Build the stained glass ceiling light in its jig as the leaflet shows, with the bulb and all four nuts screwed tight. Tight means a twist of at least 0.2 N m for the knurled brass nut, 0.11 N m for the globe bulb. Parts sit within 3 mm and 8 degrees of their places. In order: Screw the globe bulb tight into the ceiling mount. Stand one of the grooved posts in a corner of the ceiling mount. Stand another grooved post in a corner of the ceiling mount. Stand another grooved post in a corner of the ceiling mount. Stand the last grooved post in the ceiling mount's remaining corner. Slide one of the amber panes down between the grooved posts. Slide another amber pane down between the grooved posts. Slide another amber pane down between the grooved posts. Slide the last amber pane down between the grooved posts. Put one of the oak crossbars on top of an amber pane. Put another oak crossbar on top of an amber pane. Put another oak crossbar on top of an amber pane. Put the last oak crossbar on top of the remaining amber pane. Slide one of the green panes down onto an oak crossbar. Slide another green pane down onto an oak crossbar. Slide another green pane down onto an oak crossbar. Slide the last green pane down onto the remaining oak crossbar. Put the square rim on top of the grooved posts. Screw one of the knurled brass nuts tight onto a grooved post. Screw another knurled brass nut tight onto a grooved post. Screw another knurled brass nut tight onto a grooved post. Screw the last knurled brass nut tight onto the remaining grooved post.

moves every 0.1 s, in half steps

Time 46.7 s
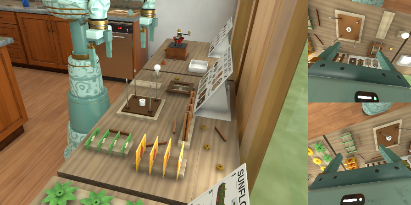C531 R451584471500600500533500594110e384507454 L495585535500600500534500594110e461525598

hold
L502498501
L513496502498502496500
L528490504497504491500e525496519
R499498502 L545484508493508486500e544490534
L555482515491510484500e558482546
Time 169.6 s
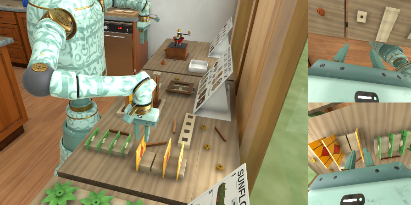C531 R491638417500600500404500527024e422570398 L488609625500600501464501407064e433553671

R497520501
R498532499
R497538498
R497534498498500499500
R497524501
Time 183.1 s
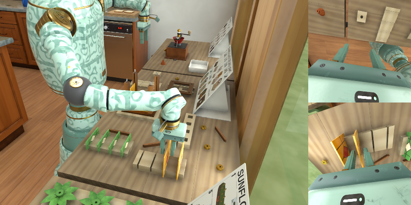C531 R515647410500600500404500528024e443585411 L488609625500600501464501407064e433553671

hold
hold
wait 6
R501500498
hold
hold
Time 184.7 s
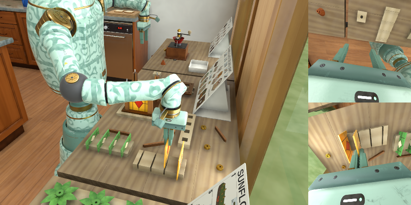C531 R515633411501600500403501523003e442580408 L488609625500600501464501407064e433553671

R489386555502470501500
R485398577501466503500
R482412596501462503500
R480426609502460501500
R477438617502460501500
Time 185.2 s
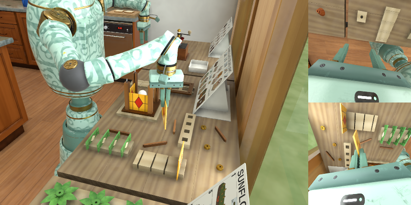C531 R511607433501600500400501490003e445569406 L488609625500600501464501407064e433553671

R476450621502460501500
R478458627502460501500
R476466629501460503500
R475472630499458502500
R475476630500458500500
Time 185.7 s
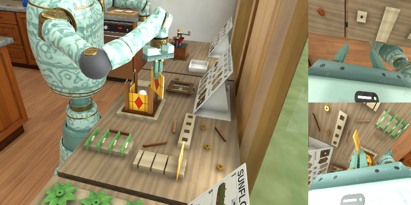C531 R505597467500600499411500454003e459563414 L488609625500600501464501407064e433553671

R474480632502458501500
R474486632502458501500
R476490633501458498500
R475494630501458498500
R475496630502456501500
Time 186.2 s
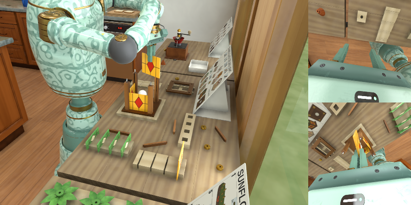C531 R499593503501600499436500423003e477559436 L488609625500600501464501407064e433553671

R476500626502454501500
R478504615501454498500
R484506585501460498500
R490510551503468499500
R494520523503482499500
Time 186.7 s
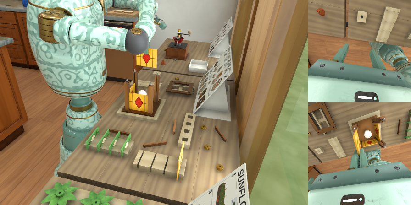C531 R494595529501600500470500405003e485561459 L488609626500600501464501407064e433553671

R497528505
R498520499
hold
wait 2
R500498500
hold
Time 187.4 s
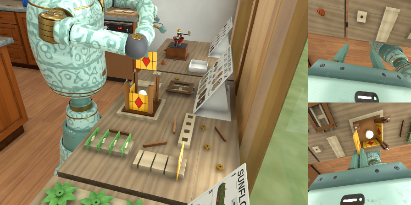C531 R494599529501600500472501404003e485564460 L488609625500600501464501407064e433553671

hold
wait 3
R498504499
R497512501500498500500
R497516501
R498518499
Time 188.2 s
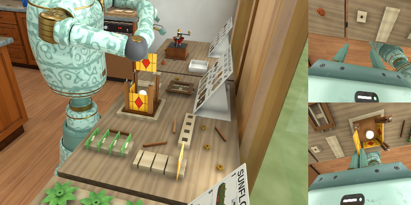C531 R494602529501600500473501404003e485567460 L488609625500600500464501407064e433553671

R500520500
R500520500
R498514499
R498510499
R500508500
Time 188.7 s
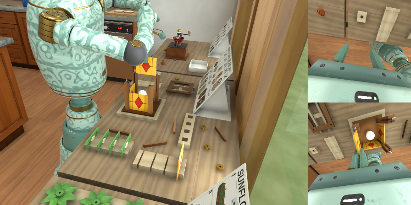C531 R494606529501600501473501404003e484571460 L488609625500600500464501407064e433553671

R500510500
hold
hold
hold
R498514499
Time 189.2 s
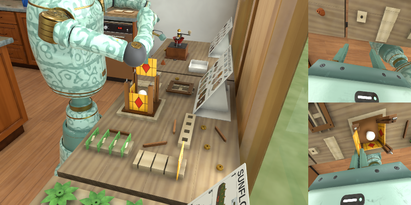C531 R494608529501600501473501404003e483572460 L488609625500600500464501407064e433553671

R498532499
R498552499
R498570499e477566506
R498576499498500499500e471574507
R498578499e467572507
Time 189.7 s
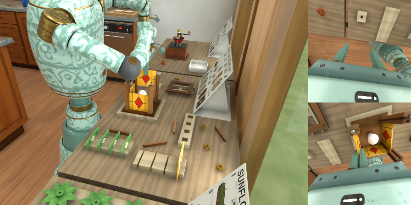C531 R494625529501600500473500404003e478586461 L488609625500600500464501407064e433553671

R498580499e462568506
R498576499e461562508
R499562497e466550508
R499548497
R499532497
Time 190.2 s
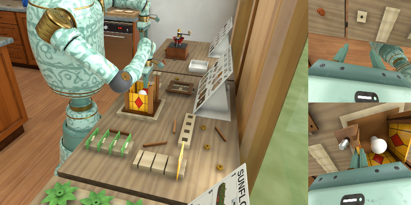C531 R493642530501600501473501404003e469602463 L488609625500600500464501407064e433553671

R499518497
R499508497
hold
hold
R499508497498500499521
hold
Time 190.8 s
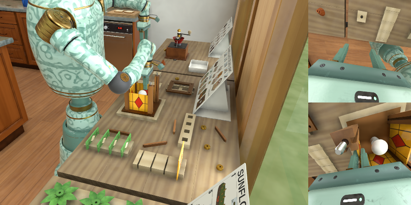C531 R493644529501600500473500404024e467603463 L488609625500600500464501407064e433553671

hold
hold
hold
hold
R500482500
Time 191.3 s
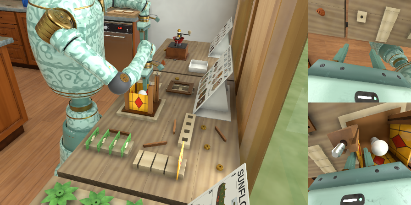C531 R493644529501600500473500404024e467603463 L488609625500600500464501407064e433553671

R499460502
R500430500
R500404500
R500388500e552408494
R501388496501506503500e544404491
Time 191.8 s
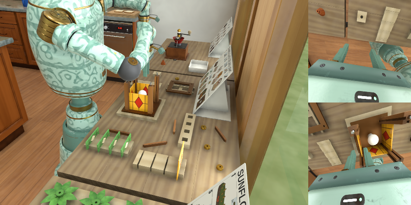C531 R494620529502600500472501404024e478587461 L488609625500600501464501407064e433553671

R506410473501520503500e529416471
R516434443501532503500
R524464410502540501500
R531484386500546500500
R533498375499544502500e459496403
